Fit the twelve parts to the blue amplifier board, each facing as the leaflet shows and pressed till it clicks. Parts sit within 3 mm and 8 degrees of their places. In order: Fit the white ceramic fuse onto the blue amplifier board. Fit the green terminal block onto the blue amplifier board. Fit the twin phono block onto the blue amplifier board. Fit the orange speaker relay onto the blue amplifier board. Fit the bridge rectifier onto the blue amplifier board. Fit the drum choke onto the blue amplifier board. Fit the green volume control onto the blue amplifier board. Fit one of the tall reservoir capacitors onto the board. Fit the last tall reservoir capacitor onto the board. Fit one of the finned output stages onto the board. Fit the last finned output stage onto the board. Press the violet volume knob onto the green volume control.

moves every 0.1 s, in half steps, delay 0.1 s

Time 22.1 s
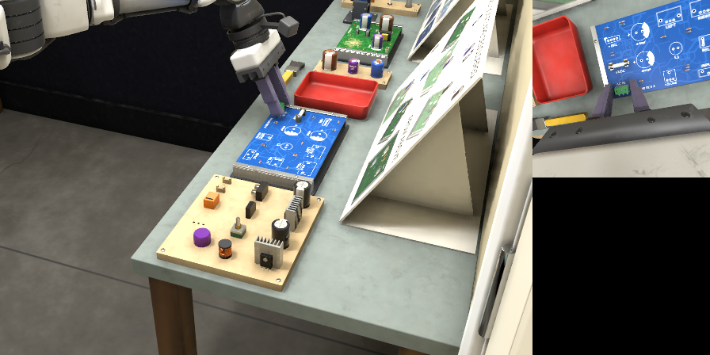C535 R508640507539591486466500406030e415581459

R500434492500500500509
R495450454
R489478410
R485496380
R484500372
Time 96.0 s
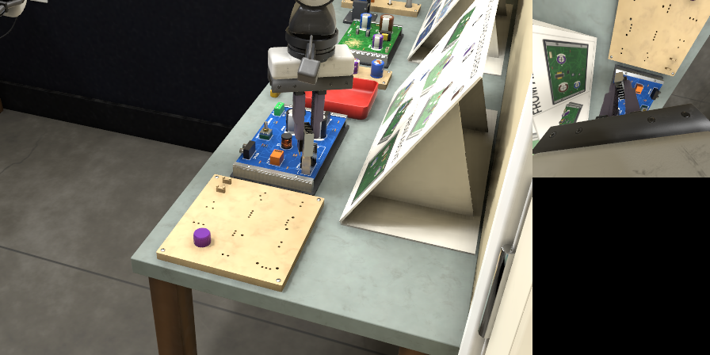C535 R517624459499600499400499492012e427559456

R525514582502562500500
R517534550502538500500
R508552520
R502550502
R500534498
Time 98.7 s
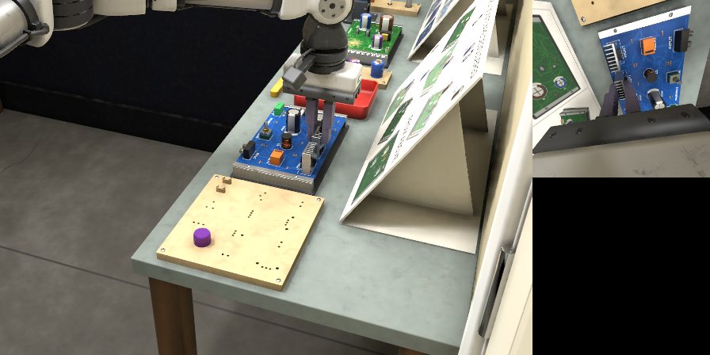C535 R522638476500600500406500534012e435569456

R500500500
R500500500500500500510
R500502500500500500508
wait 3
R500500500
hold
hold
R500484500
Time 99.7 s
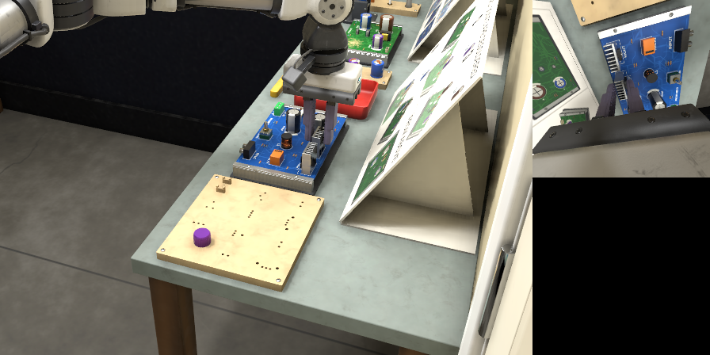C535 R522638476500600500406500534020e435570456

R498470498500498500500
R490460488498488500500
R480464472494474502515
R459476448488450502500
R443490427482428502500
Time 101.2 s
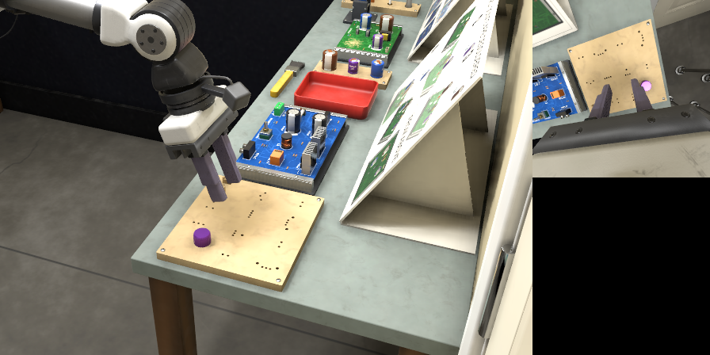C535 R486633430533594489467501406035e380563454

R478536470496468492500
R490532484498484498500
R496520494
hold
hold
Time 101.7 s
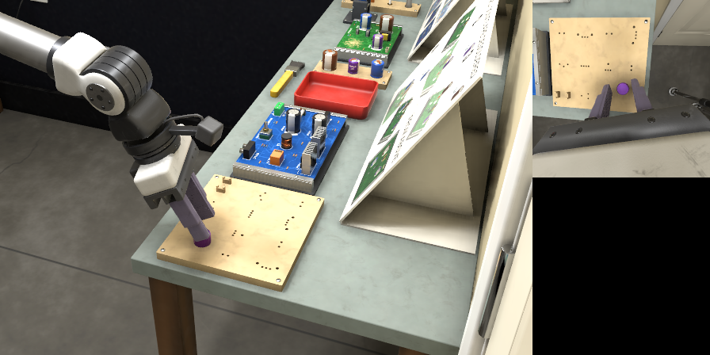C535 R481641423540592496492499400035e373568451

hold
hold
R500512500
R500522498
R500524498
R500518500
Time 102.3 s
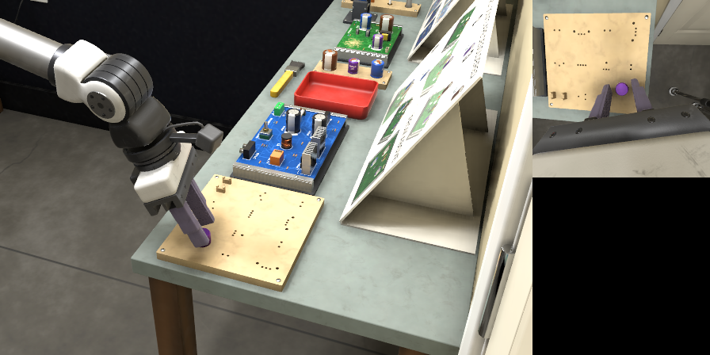C535 R480644422540592496492499400035e373570451

R500510500
hold
R500500500
R500500500500500500465
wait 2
R500502500
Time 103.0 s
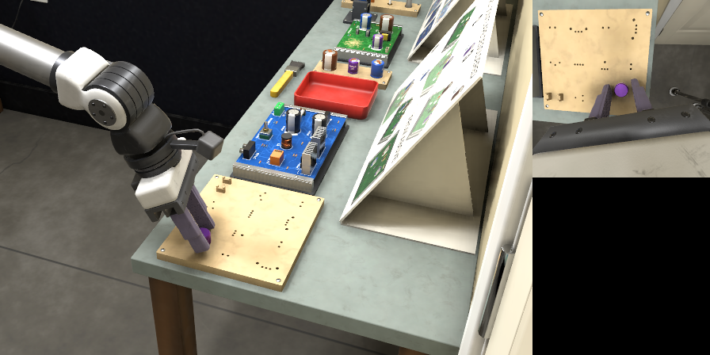C535 R480646422540592496492499400034e373571452

hold
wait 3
R500490500
R500476502
R502458508
R506446520500496500500
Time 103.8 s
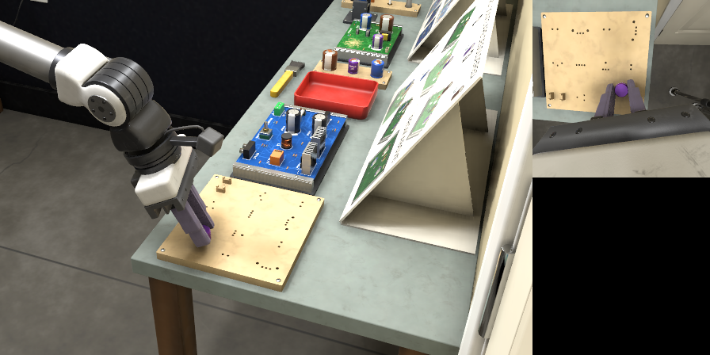C535 R480643423540592496492499400023e373570452

R517442550500488500500
R525446578500482500500
R533458600500478500500
R537470612500474500500
R537484618502472498500
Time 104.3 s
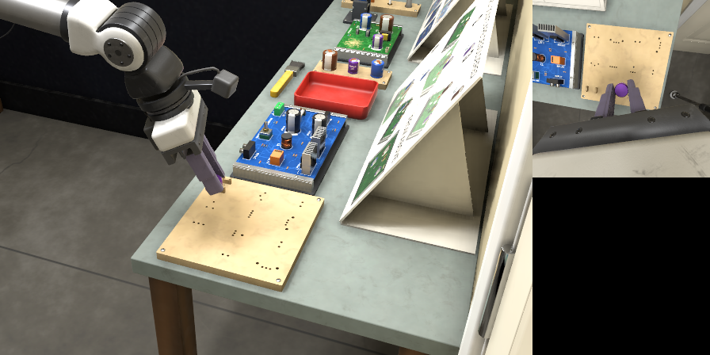C535 R485630437540592500503499400023e374562451

R537494618502472498500
R537498618502472500500
R537500618502472500500
R535504614502474500500
R533508604502476500500
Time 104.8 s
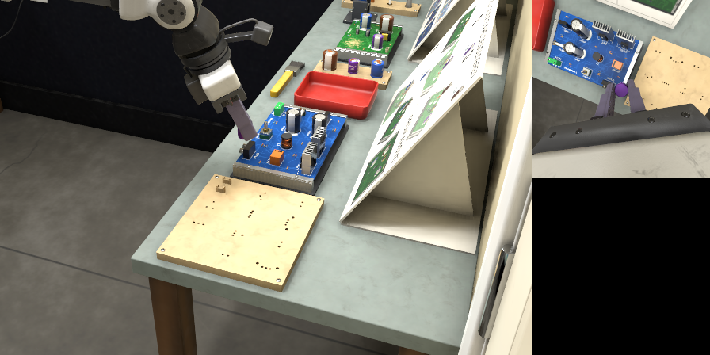C535 R495628467539592510527500404023e383563455

R527516584502480500500
R521522564502484500500
R512526538502490500500
R506522518
R502514504500498500500
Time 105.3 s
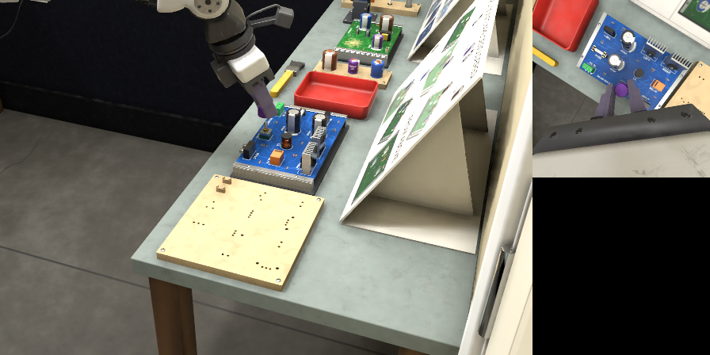C535 R502632487536592517542500409023e393566457

hold
hold
hold
R498506500
R498512500
R500516500
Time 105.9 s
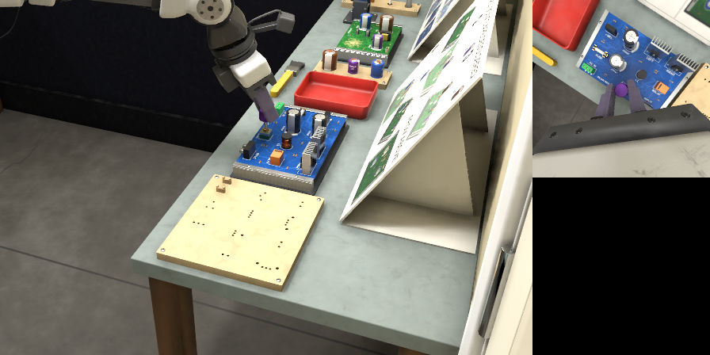C535 R502634487536592517543500410023e394567458

R502514500
R500510500
R500504500
hold
hold
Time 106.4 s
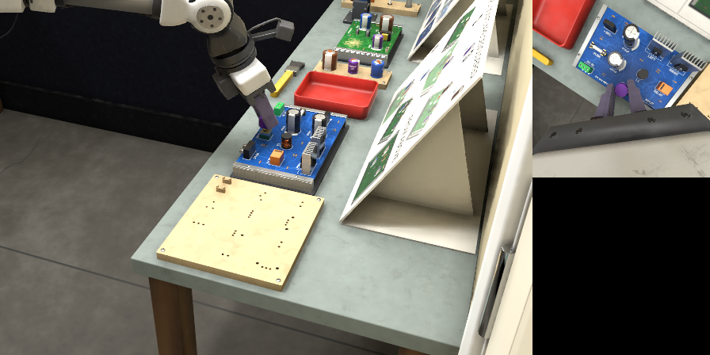C535 R502637487536592517543500410023e394568458

R500508500
R500516500
R500522500
R498522500
R498524500
hold
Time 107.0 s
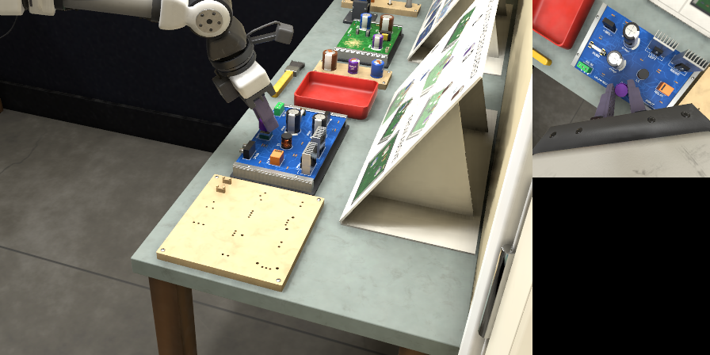C535 R502638487537591518543500410023e394569458

hold
R500512500
R500502500
R500500500
hold
hold
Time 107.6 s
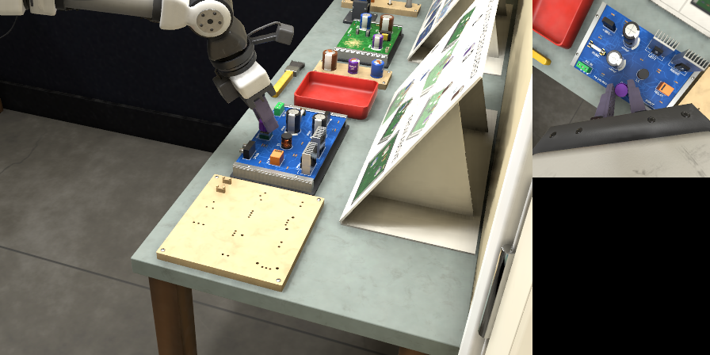C535 R502638487536591517543500410023e394569458

hold
R500502500500500500510
R500502500500500500508
hold
hold
R500502500
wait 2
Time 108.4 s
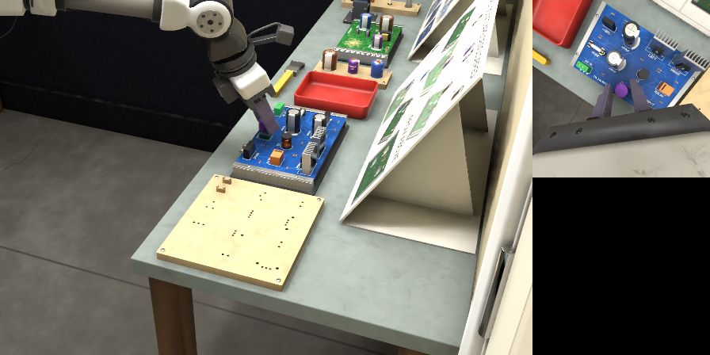C535 R502638487537591517543500410031e394569458

hold
R500488500
R500474500
R498456500
R498442496500500500539
R494426490
R488420482
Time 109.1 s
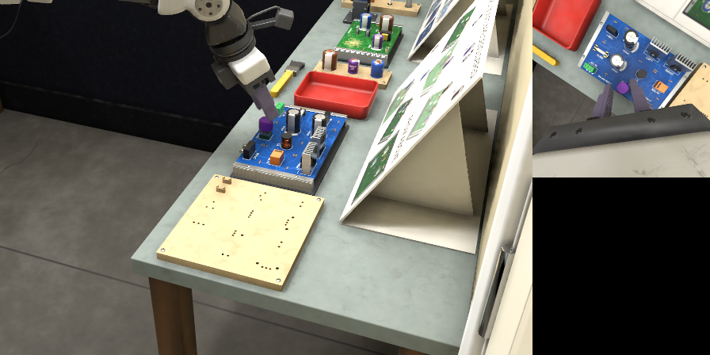C535 R502630487537591518543500410031e393565457

R480430476
R478452472
R482482476
R488502486
hold
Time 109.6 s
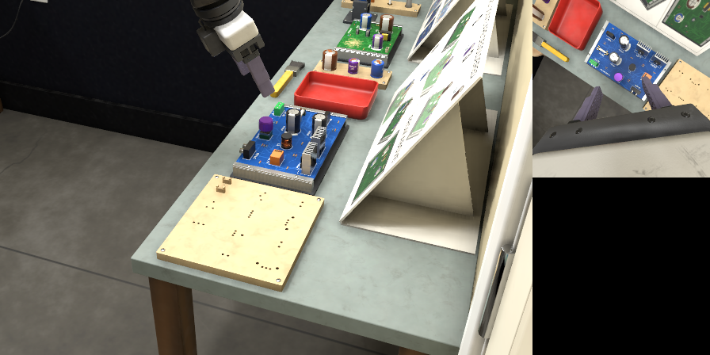C535 R497616481536591518543501410070e387557455

R498504498
hold
hold
hold
hold
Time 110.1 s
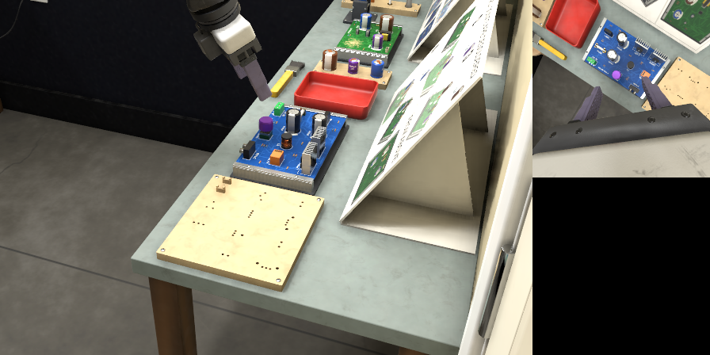C535 R497617480536592518543500410070e386557455

hold
hold
hold
hold
hold
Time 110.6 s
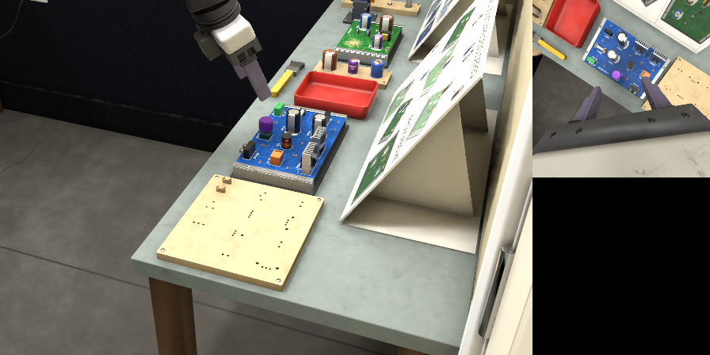C535 R497617480536592517543500410070e386557455

done
